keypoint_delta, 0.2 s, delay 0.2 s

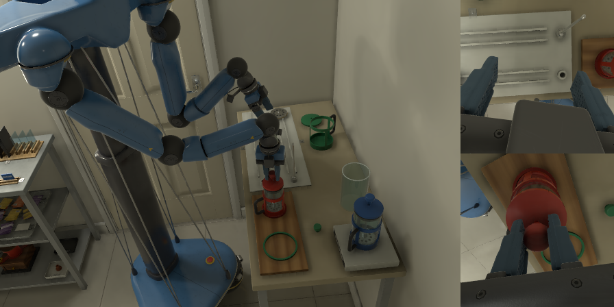R 33 955 1020, 2 100 0, 98 -2 -21, 27. L 38 853 1255, 42 91 -5, -20 3 -98, 88. Base. Camera 1136, -8 63 77, 99 12 0

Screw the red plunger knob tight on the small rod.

R501514500532500508459501491 L503501500500500499500500499 B500500500
